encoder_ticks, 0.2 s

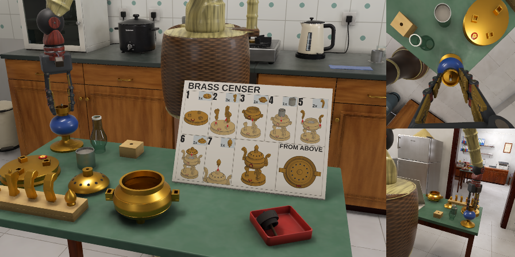R joints 50 38 29 82 1 31 96, 426 -470 147, 0 1 -100, 54 -84 -1, 46. Torso joints 387. Camera 1680 58 551, -93 -6 -35, -7 100 0
2621,2481,2380,2980,2057,2400,3146,46,387

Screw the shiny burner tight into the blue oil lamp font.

2621,2483,2380,2978,2059,2401,3247,37,387
